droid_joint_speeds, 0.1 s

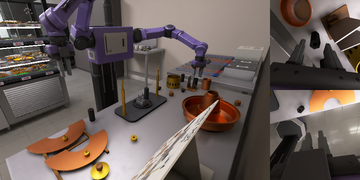R joints 157 -13 -44 117 49 -68 -43, 380 -440 272, 1 0 -100, 10 -100 0, 18. L joints 109 60 48 76 83 81 -46, 544 469 90, 0 0 -100, -53 -85 0, 46. Torso joints 725. Base. Camera 1035 -588 455, -70 58 -41, 65 76 -2

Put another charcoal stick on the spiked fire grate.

[0.00, 0.00, 0.00, 0.01, 0.00, 0.00, 0.00, 0.81, -0.09, -0.02, 0.01, -0.04, 0.04, -0.09, 0.02, 0.51, 0.000, 0.000, 0.000, 0.00]
